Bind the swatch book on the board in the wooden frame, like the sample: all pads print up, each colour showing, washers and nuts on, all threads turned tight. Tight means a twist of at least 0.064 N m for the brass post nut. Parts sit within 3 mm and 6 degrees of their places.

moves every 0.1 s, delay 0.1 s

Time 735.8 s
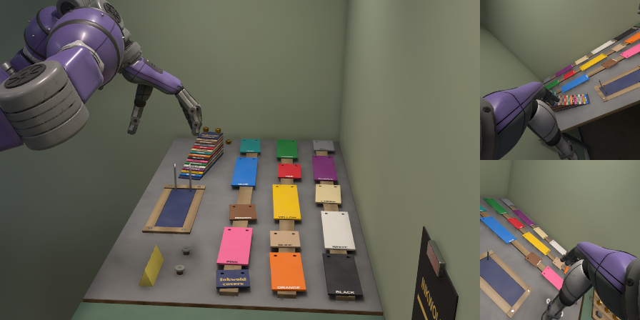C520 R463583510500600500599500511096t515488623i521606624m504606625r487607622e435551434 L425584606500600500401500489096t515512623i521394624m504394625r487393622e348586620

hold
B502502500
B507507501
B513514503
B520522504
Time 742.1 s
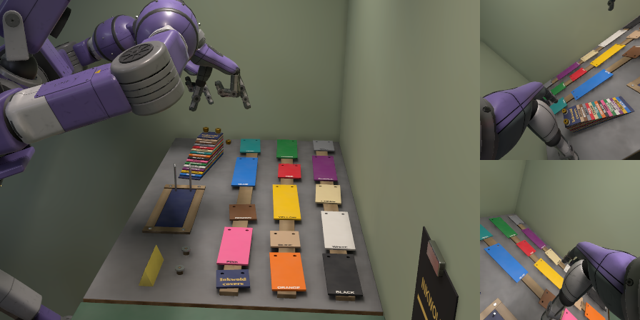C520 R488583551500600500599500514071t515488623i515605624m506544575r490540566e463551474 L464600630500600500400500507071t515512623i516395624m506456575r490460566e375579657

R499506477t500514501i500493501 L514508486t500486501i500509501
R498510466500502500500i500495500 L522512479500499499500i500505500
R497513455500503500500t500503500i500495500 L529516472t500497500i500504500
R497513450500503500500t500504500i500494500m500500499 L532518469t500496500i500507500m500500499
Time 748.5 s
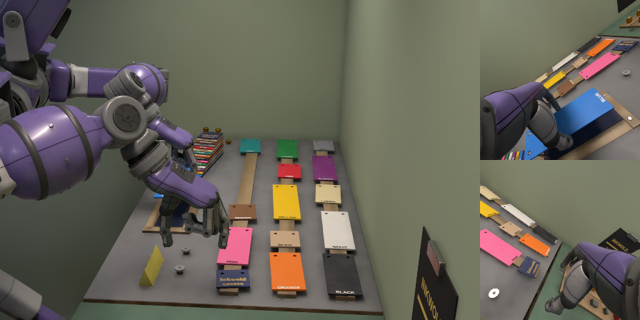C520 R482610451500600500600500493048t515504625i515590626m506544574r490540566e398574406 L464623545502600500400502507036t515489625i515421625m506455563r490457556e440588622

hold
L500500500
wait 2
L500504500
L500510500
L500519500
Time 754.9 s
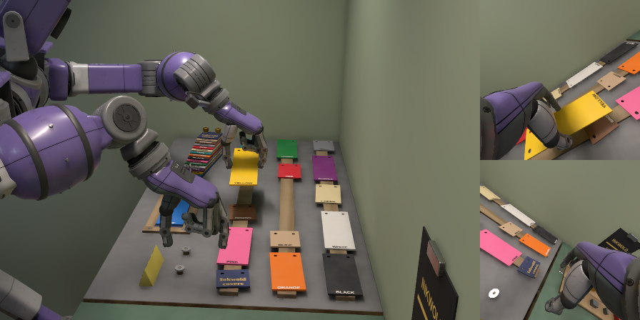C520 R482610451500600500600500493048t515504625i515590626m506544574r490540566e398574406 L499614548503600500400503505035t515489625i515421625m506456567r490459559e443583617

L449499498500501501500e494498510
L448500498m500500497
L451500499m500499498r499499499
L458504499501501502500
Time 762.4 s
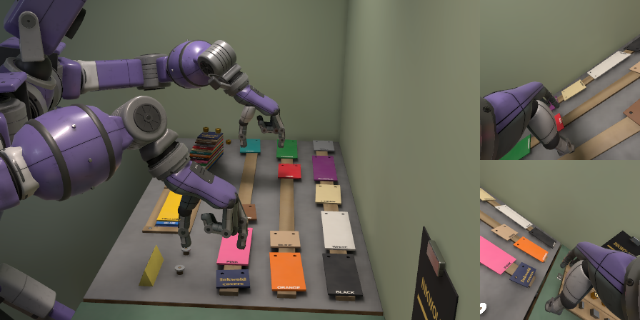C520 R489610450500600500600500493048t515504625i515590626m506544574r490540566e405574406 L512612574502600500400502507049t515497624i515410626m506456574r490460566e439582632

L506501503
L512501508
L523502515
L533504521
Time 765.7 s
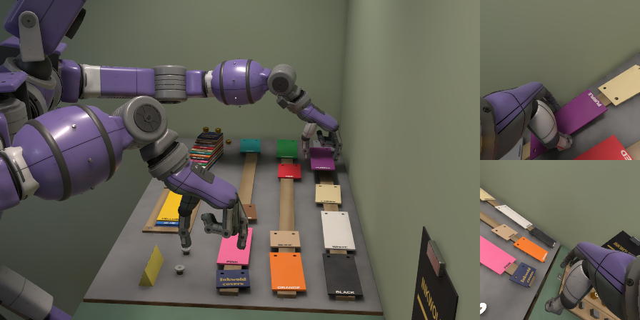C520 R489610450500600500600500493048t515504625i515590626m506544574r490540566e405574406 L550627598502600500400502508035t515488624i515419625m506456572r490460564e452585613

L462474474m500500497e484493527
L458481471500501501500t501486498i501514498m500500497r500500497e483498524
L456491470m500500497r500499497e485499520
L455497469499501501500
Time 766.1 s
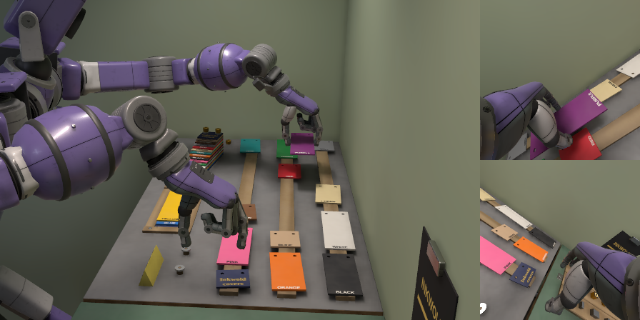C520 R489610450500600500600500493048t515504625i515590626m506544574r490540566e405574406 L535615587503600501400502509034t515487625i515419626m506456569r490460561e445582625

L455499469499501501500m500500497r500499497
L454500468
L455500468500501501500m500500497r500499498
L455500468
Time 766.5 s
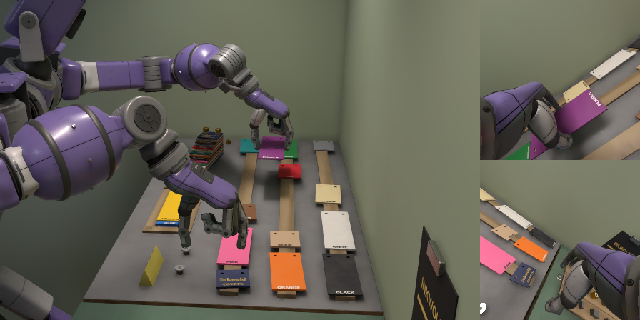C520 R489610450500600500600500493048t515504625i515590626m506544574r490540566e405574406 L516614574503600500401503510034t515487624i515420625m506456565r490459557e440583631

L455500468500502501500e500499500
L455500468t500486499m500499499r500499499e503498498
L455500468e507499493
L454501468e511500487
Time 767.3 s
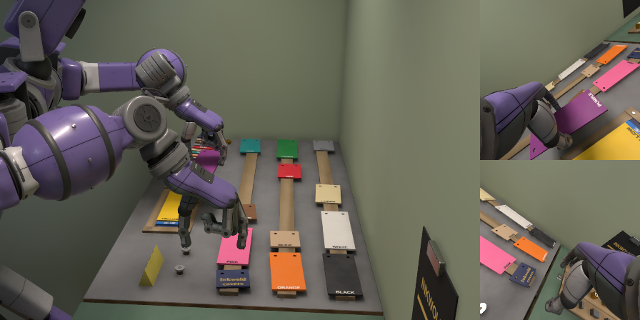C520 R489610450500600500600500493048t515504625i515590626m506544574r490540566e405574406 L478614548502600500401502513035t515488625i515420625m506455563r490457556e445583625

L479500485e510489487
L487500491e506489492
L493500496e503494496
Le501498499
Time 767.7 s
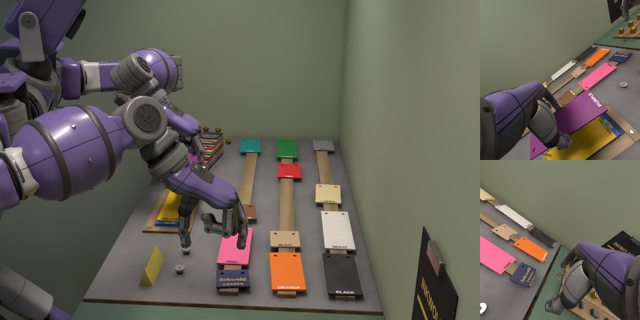C520 R489610450500600500600500493048t515504625i515590626m506544574r490540566e405574406 L468614541502600500401502514035t515488625i515420625m506455563r490457556e450580619

hold
hold
B500500501
B497501510
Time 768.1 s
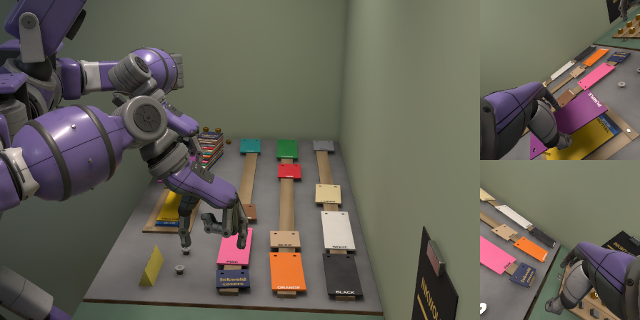C520 R489610450500600500600500493048t515504625i515590626m506544574r490540566e405574406 L467614541502600500401502514035t515488625i515420625m506455563r490457556e450579618

B494502522
B493503529
B495502522
L501500499
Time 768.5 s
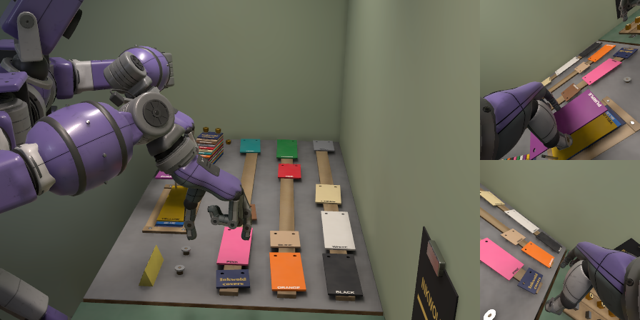C520 R491610459500600500600500499048t515504625i515590626m506544574r490540566e410574408 L464614547502600500400502508035t515488625i515420625m506455563r490457556e443579623

hold
hold
hold
hold
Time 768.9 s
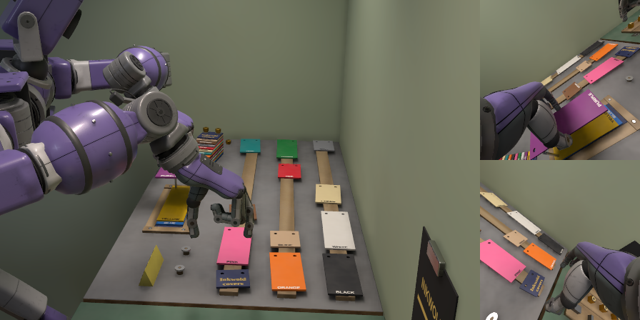C520 R491610459500600500600500500048t515504625i515590626m506544574r490540566e411574409 L464614548502600500400502507035t515488625i515420625m506455563r490457556e441579624

L500504500
L500509500
L500510501t502486499
L499509501
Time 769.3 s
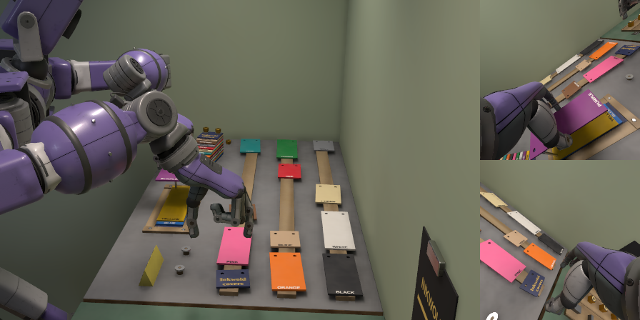C520 R491610459500600500600500500048t515504625i515590626m506544574r490540566e411574409 L464616548502600500400501507035t515488625i515420625m506455563r490457556e441580624

hold
L500502500
hold
hold
hold
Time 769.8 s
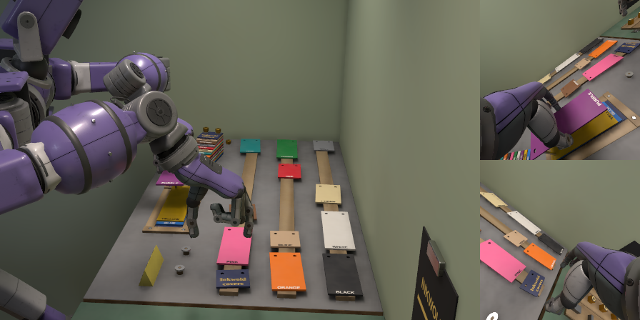C520 R491610459500600500600500500048t515504625i515590626m506544574r490540566e411574409 L463618548502600500400502507035t516488625i515420625m506455563r490457556e441582625

L500501500500501500500
L500502500
L500504500500501500500
L500506500t500485498i501513499
L500508500
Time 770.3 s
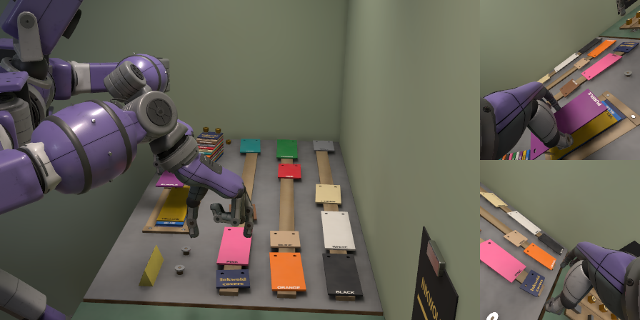C520 R491610459500600500600500500048t515504625i515590626m506544574r490540566e411574409 L463619548502600500400502508035t516488625i515420625m506455563r490457556e440583625

L500508500
L500505500
hold
hold
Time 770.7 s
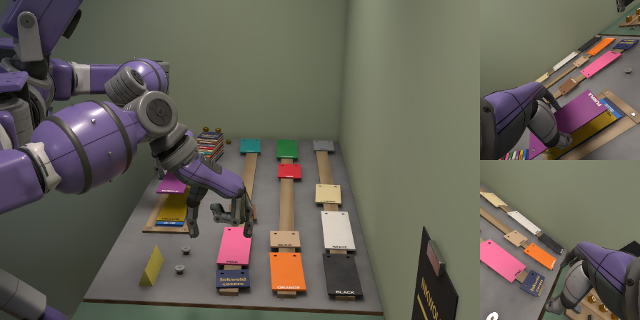C520 R491610459500600500600500500048t515504625i515590626m506544574r490540566e411574409 L463622548502600500400502508034t516487624i515419626m506455563r490457556e440585625

L500505500
L500511500
L500519500501500500500
L500524500
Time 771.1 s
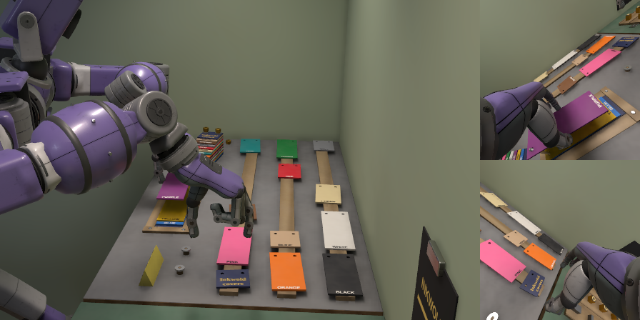C520 R491610459500600500600500500048t515504625i515590626m506544574r490540566e411574409 L463625548502600500400502508034t516487624i515419626m506455563r490457556e440586625

L499524499501500500500e498511500
L499520500
L500514500
L500509500
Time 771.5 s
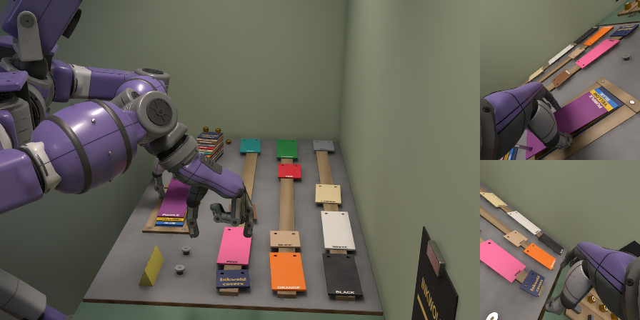C520 R491610459500600500600500500048t515504625i515590626m506544574r490540566e411574409 L463634548501600502400501508034t515487624i515419626m506455563r490457556e439591625

L500504500
hold
hold
Lt500494499i501507499
R501500501 Lt499500500i500501500
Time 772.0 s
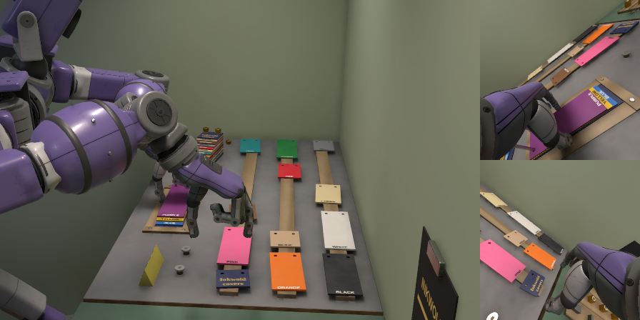C520 R491610459500600500600500500048t515504625i515590626m506544574r490540566e411574409 L463636548502600502400501508034t515487624i515419625m506455563r490457556e438592625

R504500504 Lt500501500i500499500
R509501509 L500498500t500501500i500498500
R518502517500501500500 L500493500t500501500i500498500
R527503525 L500486500t500502500i500497500
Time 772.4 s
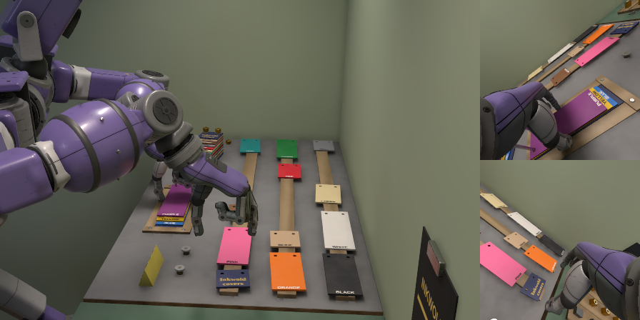C520 R493610461500600500600500500048t515504625i515590626m506544574r490540566e414574409 L463635548502600502400501508037t515489624i515417625m506455563r490457556e438592625

R534503531500501500500 L500474500t500508500i500493500m500501504r500501504
R536503534500502499500 L500463502m500501506r500501505e505476499
R537503536 L502458510r500501505e499472508
R537504536500501499500 L505461520m500500506r500501505
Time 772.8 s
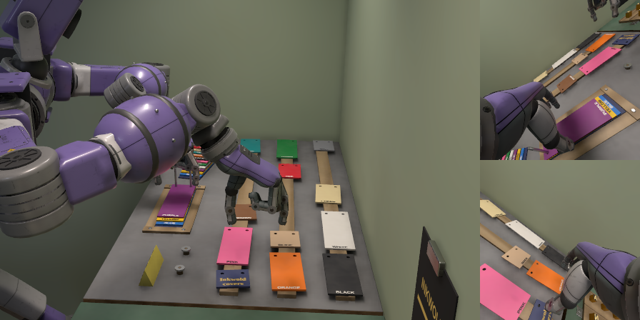C520 R508612475500600500600500498048t515504625i515590626m506544574r490540566e433574416 L463623548502600502400502508047t515496624i515410625m506456567r490458560e440586625

R538503537500501499500 L509475535m500500506r500501505
R538503536500502499500e540498535 L511491547r500501504
R537505535 L511498553500499500500r500501503
R537507535500501499500 L509498553
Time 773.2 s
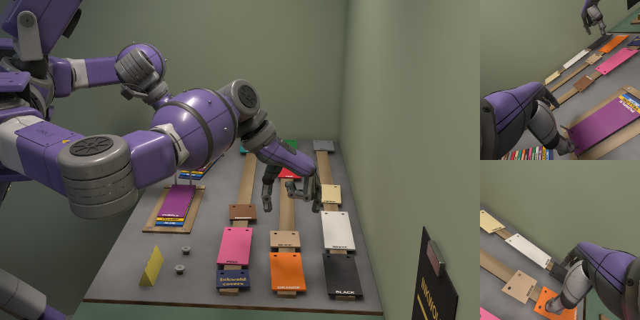C520 R523613489500600500600500496048t515504625i515590626m506544574r490540566e452575430 L467614562501600502400501508049t515497624i515410625m506456573r490459565e430580637

R536514534500502499500 L508498553
R536517533 L508497553500500501500
R533522531500501499500 L507497553
R530527528500501499500 L506496554
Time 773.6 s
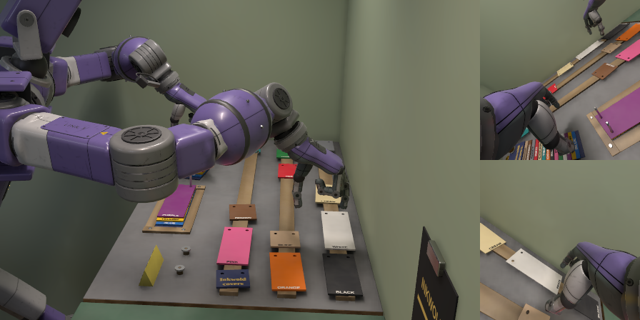C520 R540619505501600500600499493048t515504625i515590626m506544574r490540566e464576447 L471613587501600502400500508049t515497624i515410625m506456574r490460566e409580651

R522528520 L505497553
R515527512500501499500 L505497553499499500500
R508521505 L505496553
R503513502 L505496551
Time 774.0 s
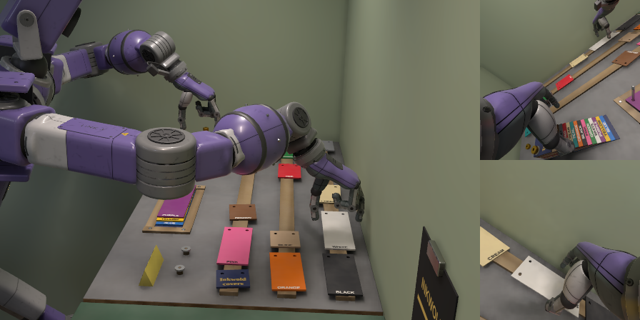C520 R548630513501600500600499492048t515504625i515590626m506544574r490540566e470581460 L473611610500600500400500507049t515497624i515410625m506456574r490460566e391578657

R500507500 L505496546
L504497536
L503498525
L502499516
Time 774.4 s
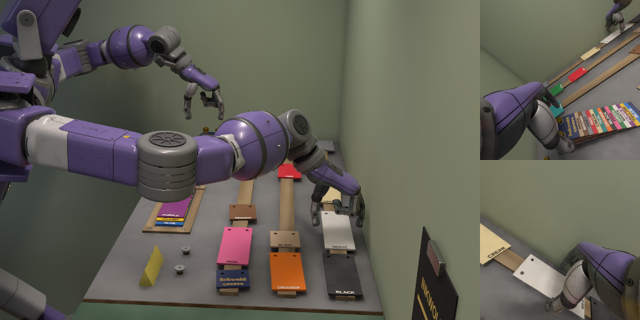C520 R549633514502600500600498492048t515504625i515590626m506544574r490540566e470583461 L475610628500600500400500507049t515497624i515410625m506456574r490460566e383577658

hold
L500500502
hold
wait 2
R500507500t500504500i500496500
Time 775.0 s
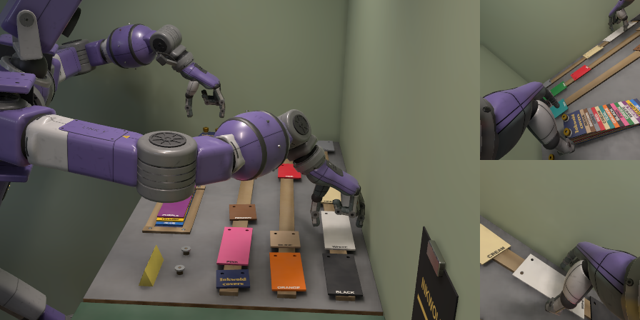C520 R549633513502600500600498492048t515504625i515590626m506544574r490540566e470583461 L475610631500600501400500507049t515497624i515410625m506456574r490460566e382577658

R500513500
R500511500i500496500
Rt500504500i500495500
hold
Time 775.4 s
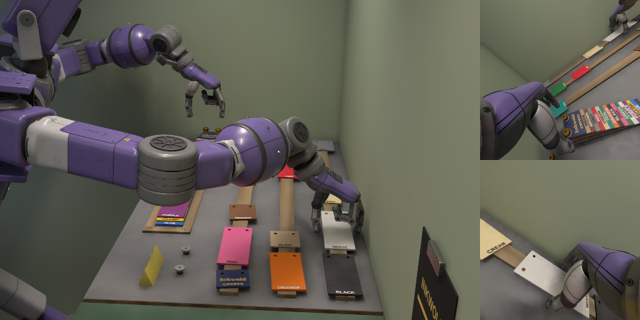C520 R549637513502600500600498492043t515507625i515586625m506544574r490540566e470585461 L475610631500600501400500507049t515497624i515410625m506456574r490460566e382577658

Rt500504500i500495500
Rt500503500i500495500
R500499501t500503500i500495500
R500493501t500501500i500498500
R498486501t500506500i500494500m500500499r500500498
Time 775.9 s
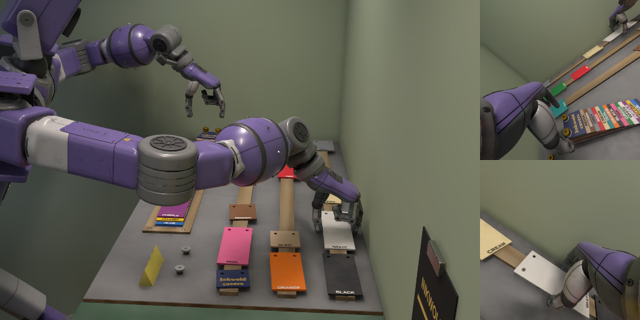C520 R549636513502600500600498492037t515511625i515581626m506544574r490540566e470585461 L475610631500600501400500507049t515497624i515410625m506456574r490460566e382577658

R490475503t500512499i501489499m500500497r500500497
R481466507t500513499i501488499
R472462512t500515498i501486498m501500497r500500497
R464465516t501514498m501500497r500500497
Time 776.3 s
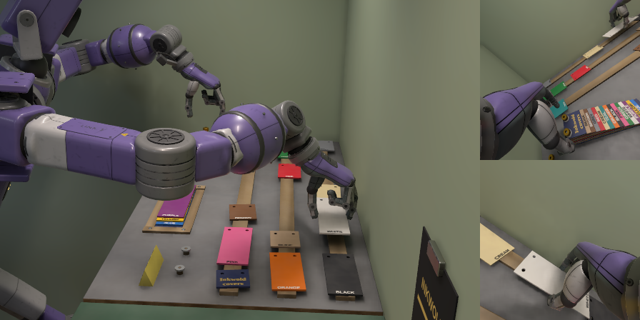C520 R545627515502600500600498492035t515512625i515580626m506544572r490540564e470580459 L475610631500600501400500507049t515497624i515410625m506456574r490460566e382577658

R457473518m500500497
R453481520m500500497r500501497e498488494
R450490521 Le499498501
R448496522t501514499m500500497r500501497
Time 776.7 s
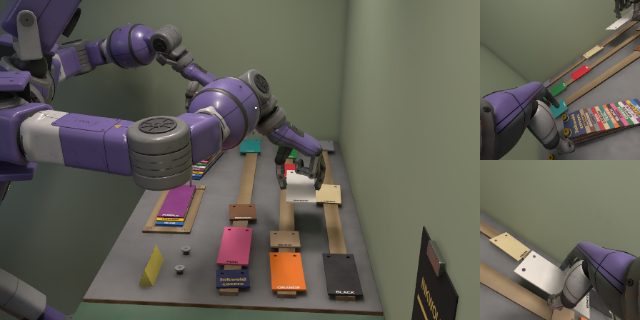C520 R528615522502600500600498492035t515512624i515580625m506544568r490541560e469575456 L475610631500600500400500507049t515497624i515410625m506456574r490460566e382577658

R448498523 L500499500
R449499522m500500497r500501497
R449500522
R448500523e507492520
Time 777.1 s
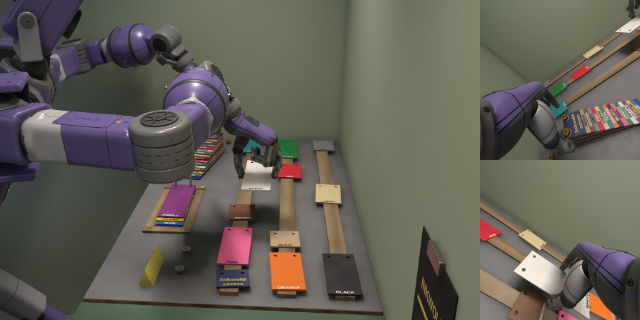C520 R509614530503600500600498492035t515512624i515579625m506544565r490542558e470574458 L475610631500600500400500507049t515497624i515410625m506456574r490460566e382576658

R448499523m500501498r500501499e506476525
R449499522500499501500e505466529
R448499523e502462535
R450501521e499462538
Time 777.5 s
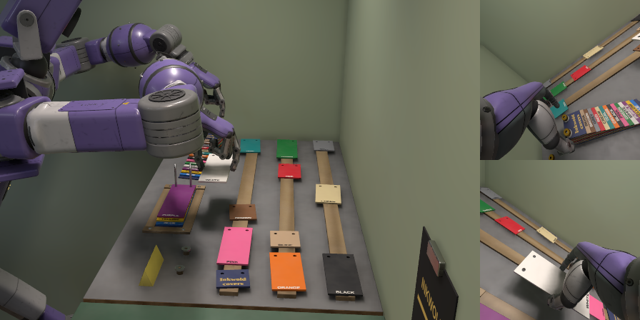C520 R484613541503600500600497492035t515512624i515579625m506545563r490543555e472565468 L475609631500600501400500507049t515497624i515410625m506456574r490460566e382576658

R458504518e495464539
R467508514e494472534
R481511508e497488521
R492511503e500500510
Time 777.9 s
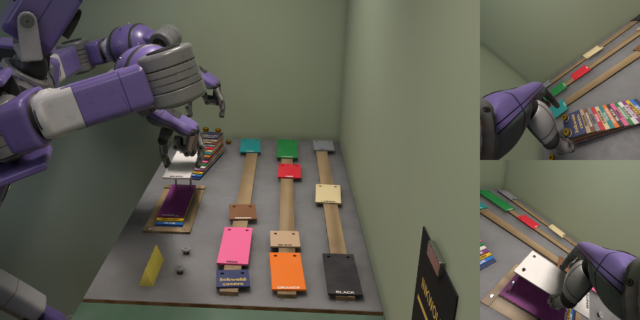C520 R466615548503600500600497493036t515512624i515579625m506545562r490543555e471551484 L475610631500600501400500507049t515497624i515410625m506456574r490460566e382576658

R498507501
hold
hold
R500500500
